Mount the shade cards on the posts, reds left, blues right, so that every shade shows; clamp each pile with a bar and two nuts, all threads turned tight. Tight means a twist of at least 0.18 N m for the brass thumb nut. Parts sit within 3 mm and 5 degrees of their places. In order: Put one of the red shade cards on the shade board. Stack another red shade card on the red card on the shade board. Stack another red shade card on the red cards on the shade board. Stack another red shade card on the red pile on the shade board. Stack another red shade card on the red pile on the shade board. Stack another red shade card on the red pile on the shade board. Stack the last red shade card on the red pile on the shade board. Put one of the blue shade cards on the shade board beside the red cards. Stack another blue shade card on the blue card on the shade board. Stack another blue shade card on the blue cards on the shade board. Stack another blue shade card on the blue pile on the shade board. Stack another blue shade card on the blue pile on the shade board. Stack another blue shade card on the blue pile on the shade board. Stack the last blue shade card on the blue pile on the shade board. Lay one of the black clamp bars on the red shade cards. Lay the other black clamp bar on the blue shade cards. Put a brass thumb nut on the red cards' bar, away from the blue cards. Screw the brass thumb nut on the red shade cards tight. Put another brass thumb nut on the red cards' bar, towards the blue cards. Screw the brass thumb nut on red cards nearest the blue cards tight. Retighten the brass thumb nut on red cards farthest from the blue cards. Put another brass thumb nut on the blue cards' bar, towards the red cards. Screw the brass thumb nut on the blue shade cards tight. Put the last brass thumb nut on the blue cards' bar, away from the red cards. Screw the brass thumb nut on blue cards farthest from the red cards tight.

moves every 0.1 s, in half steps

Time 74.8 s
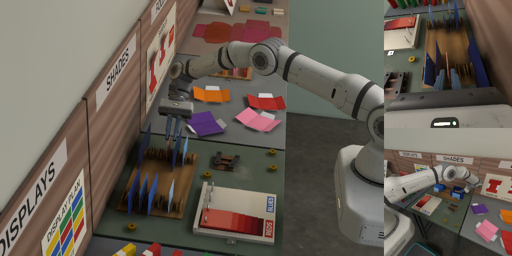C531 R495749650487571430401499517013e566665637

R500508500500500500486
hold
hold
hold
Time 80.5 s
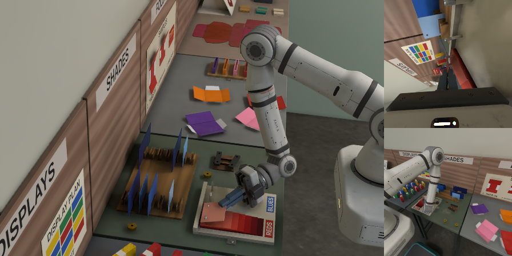C531 R533753570422527444530595505002e556648615

hold
hold
hold
R502500499500500500513
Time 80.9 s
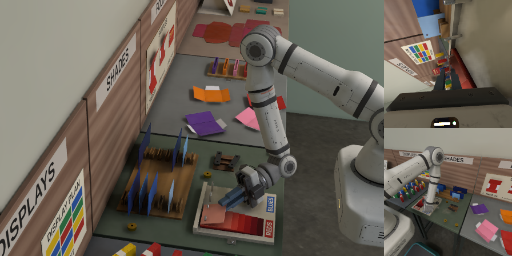C531 R534753570422527444530595505013e556648615

R509500499
R521498497
R535498496
R536498497503496501488
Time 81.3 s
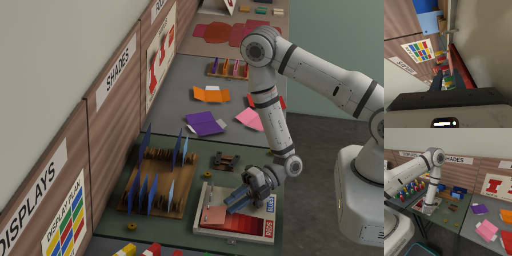C531 R539753569422528444530595505026e556649616

R525496503508490505500
R508492514514484508500
R493488523521478511500
R481486530524474513500
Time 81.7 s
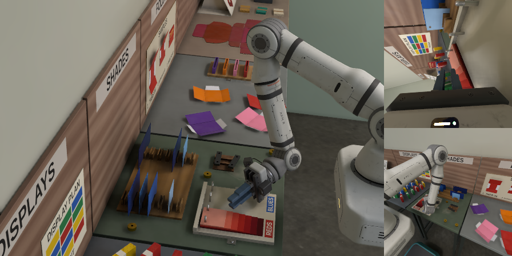C531 R540752572427529439524596517014e561645622

R475486536524472513500
R470484544526472512500
R467484550526472512500
R463482555524472513500
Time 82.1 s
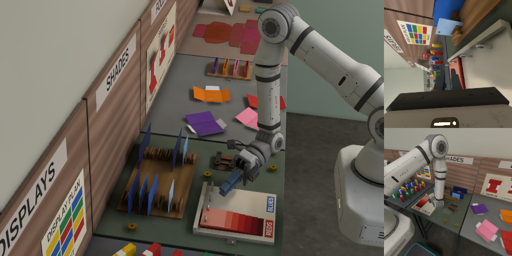C531 R534748581437535431509592538014e567635624

R461484559524472513500
R458484562527472514500
R455482565527472514500
R452482568524472513500
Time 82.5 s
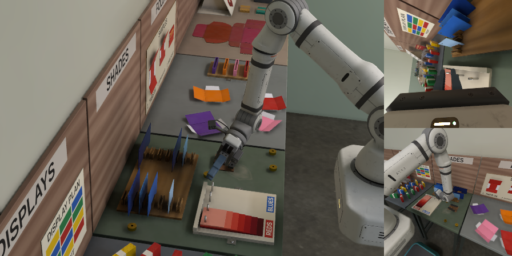C531 R524744596450544426488581557014e572629625

R452484571524474513500
R451484574526474512500
R449482575526472512500
R448484576525472515500
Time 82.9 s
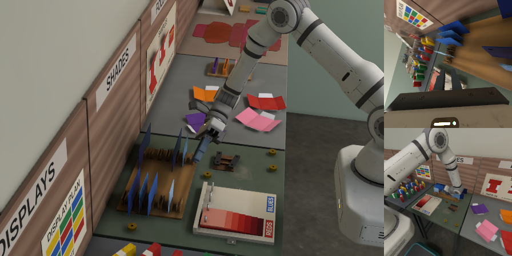C531 R513741611461554426468568566014e573628626

R448486576525474515500
R448486576524474513500
R448486576526472512500
R449490575526472512500
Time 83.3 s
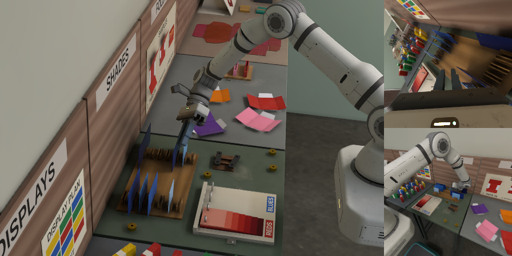C531 R502738628470564430448551569014e572633628

R449490575525474515500
R452492571525474515500
R453492570527472514500
R456494566526472512500
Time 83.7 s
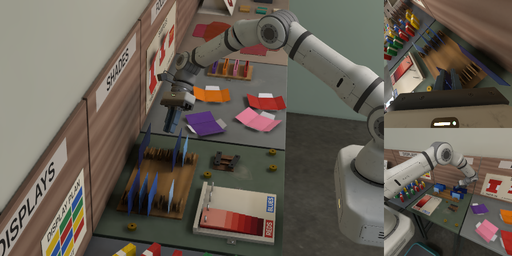C531 R492736643477574437430532564014e569642631

R457496563524472513500
R459498560525472515500
R463500555525474515500
R467502550525474515500
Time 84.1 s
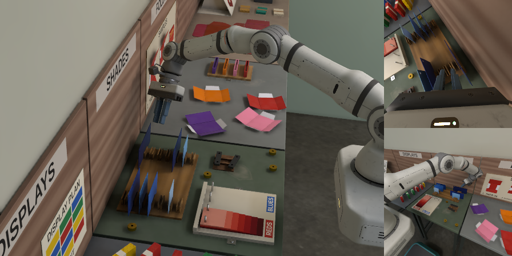C531 R484736655480583447416513552014e565654633

R470506546526472512500
R473508540526472512500
R477512532525472515500
R484514528525474515500
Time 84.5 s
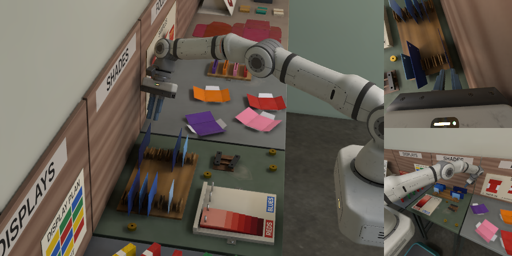C531 R479738663481590460406496534014e562665633

R488518523524476513500
R490528515520480509500
R493542509513486506500
R496544505507492503500
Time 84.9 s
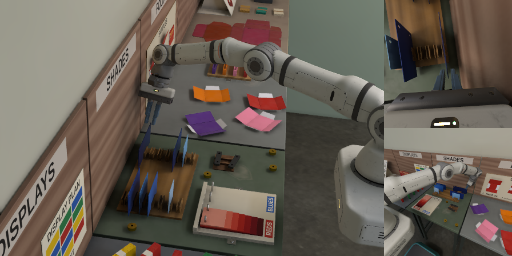C531 R477744666481593468403487522014e561667632

R499536503
R500522500
hold
hold
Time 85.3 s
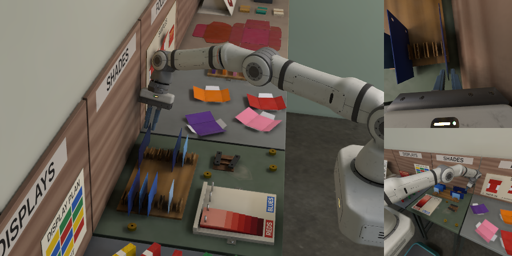C531 R477749667481593469403487520014e561671632

hold
hold
R506508499
R512518497500500500486
R512514497
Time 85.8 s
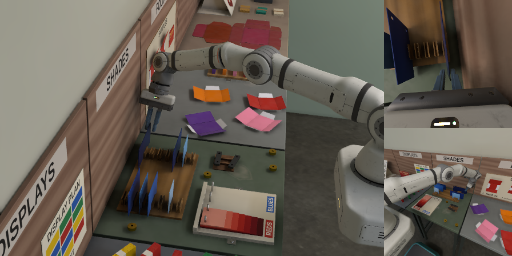C531 R478751666481593469403486520014e561670632

hold
hold
hold
hold
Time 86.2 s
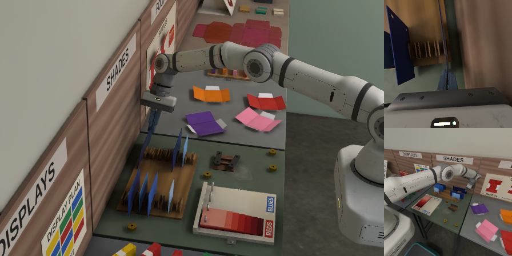C531 R479751666480593469403486520002e561669632

R500496500
R500484500500500500500
R502466499
R503440498500502500500
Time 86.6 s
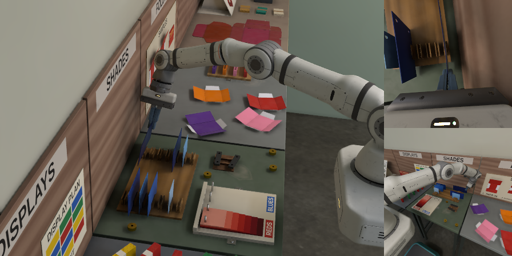C531 R479747666480593469403486520002e562666632

R505422497496504498500
R513426490490508492500
R524448481486512488500
R530468473481518484500
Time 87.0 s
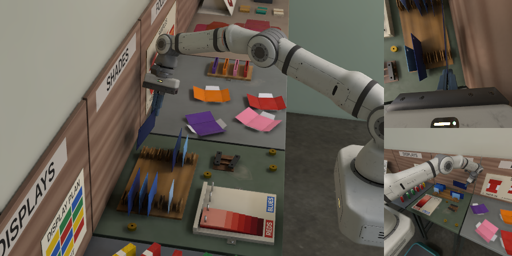C531 R482733663484592463404494528002e563656631

R537478468477522481500
R544486464474522480500
R550488458474522480500
R556488453476522479500
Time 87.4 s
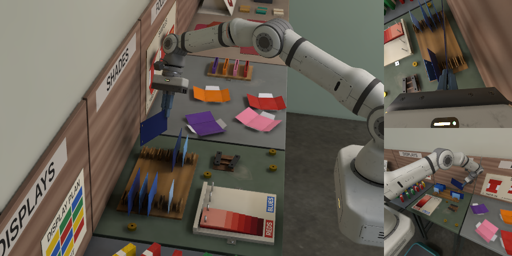C531 R491730655489586449411514543002e566649631

R556488450476522479500
R561492447474522480500
R565496445474522480500
R568496443476522479500
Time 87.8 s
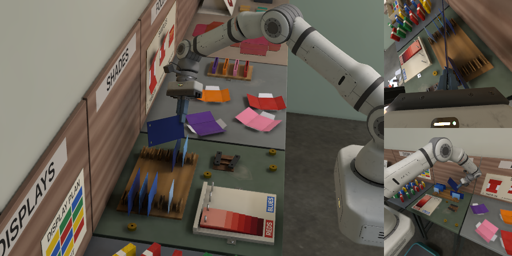C531 R503729645491578438421532552002e571638631

R570496442476520479500
R572498441474520480500
R572500441474522480500
R572502438475522478500
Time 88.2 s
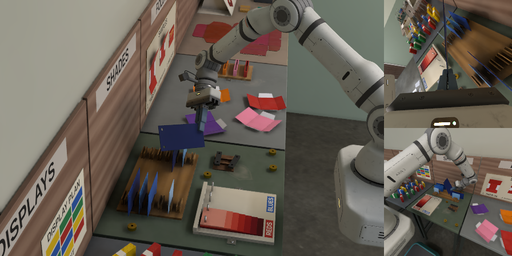C531 R520729631490565425438555556002e576629630

R572502438476522479500
R571504439476520479500
R572506441476520479500
R570506442474522480500
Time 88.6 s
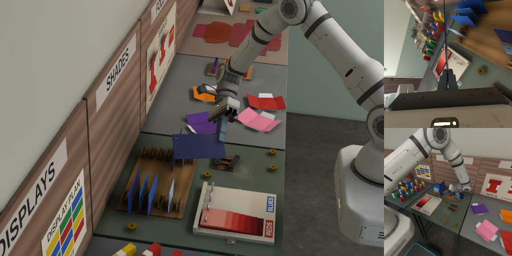C531 R535730618486553416456573553002e581623630

R568508443474522480500
R565510445476522479500
R560510448476522479500
R557510452476520479500
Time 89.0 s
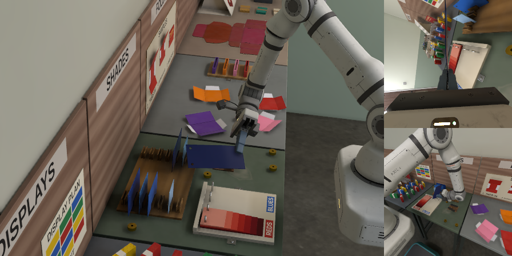C531 R548732606479539411476587544002e584623633

R555512455476520479500
R550514458476522479500
R543514463476522479500
R538516466476522479500
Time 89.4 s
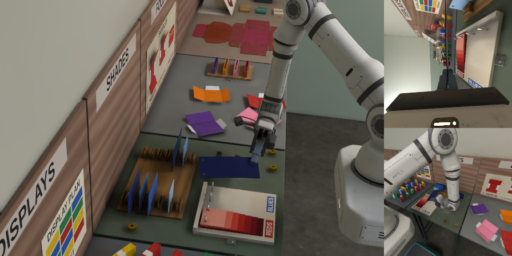C531 R558735598469527409496596529002e586627639

R532516472475522482500
R526516477475522482500
R519516484477522481500
R512518488480518482500
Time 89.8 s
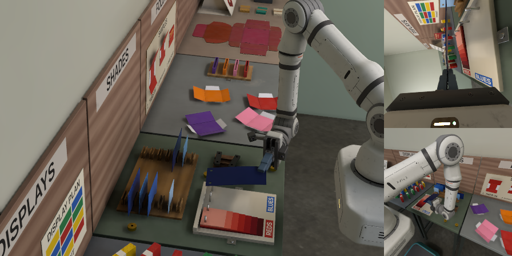C531 R563739593457516411513598511002e588636646

R509520492482516485500
R506518494488510491500
R503514498494504494500
R500508500
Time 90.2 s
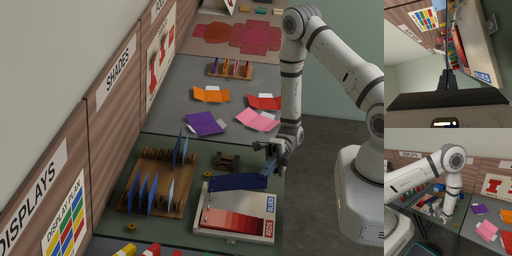C531 R564743592453512413520598503002e588643649

hold
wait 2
R499500498
R496502498
R496506498
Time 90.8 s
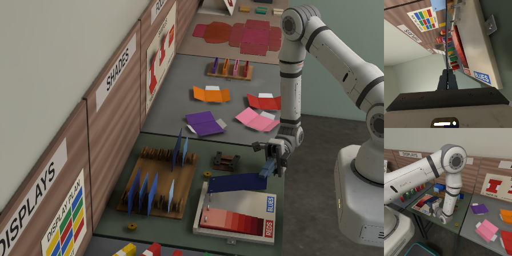C531 R564743592453512413520598503002e588643649

R497510499
R500514500500502500500
R500516500
R500512500
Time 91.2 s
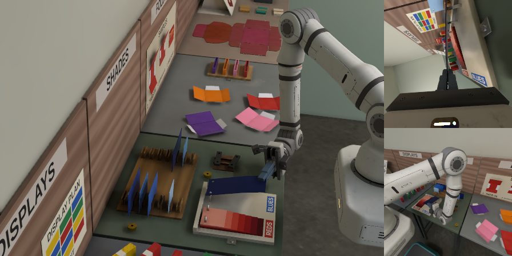C531 R563746592452512413520598503002e587646650

hold
hold
hold
R500500500500500500511
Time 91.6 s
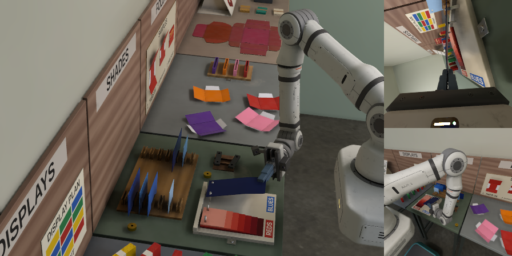C531 R563746592452512413520598503002e587647650

hold
hold
hold
hold
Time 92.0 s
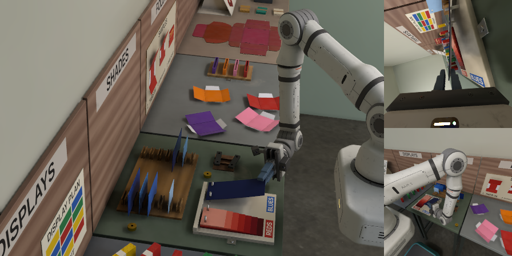C531 R563747592452512413520598503013e587647650

hold
R502498499500500500540
R506498499500500500540
R511500498500500500540
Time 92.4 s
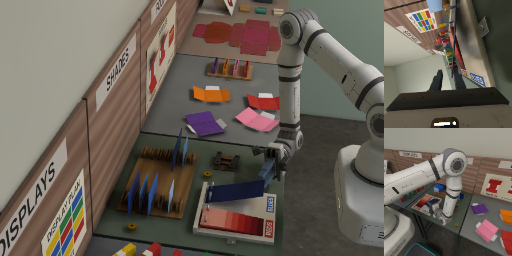C531 R564746592452512413520598503030e587647650

R515500498500500500539
R520500498
R523498496
R523498496
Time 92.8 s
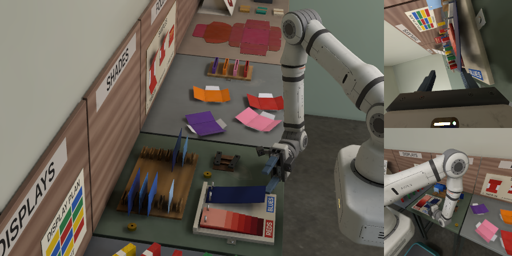C531 R568746591452512413520598503066e590647652

R521500497
R517500501502496503460
R510496505506492506460
R497494511512486512460
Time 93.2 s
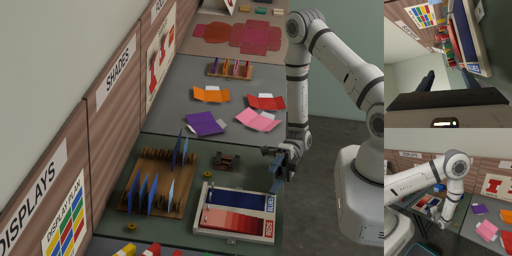C531 R571746592454513412518598505063e592646654

R487492517518480517460
R475490524521478520460
R469490530524476521500
R463490536522476522500
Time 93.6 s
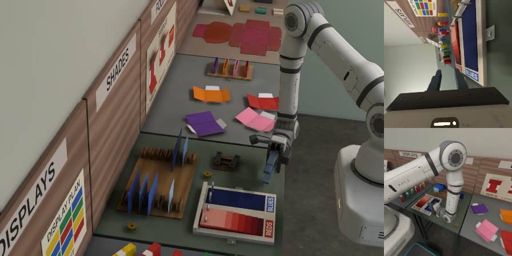C531 R567744596466521408502598521027e589639648

R460490543522476522500
R455490546522476522500
R450490549523476523500
R446490554523476523500
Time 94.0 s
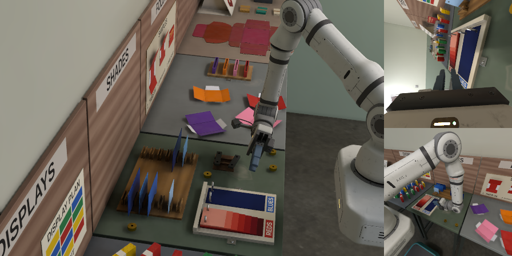C531 R557742606478532408481591536014e585633642

R445490556522476522500
R443490557522476522500
R440492559522476522500
R438494560524476521500
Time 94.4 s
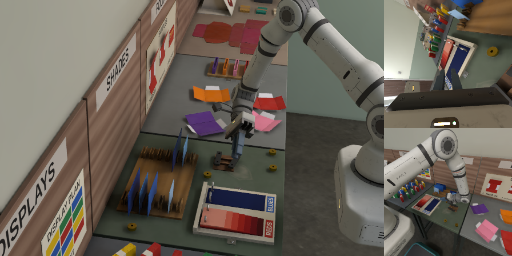C531 R545740618489544411460580545014e582632638

R438494560524476521500
R438492560523476523500
R438494560523476523500
R440496559522478522500
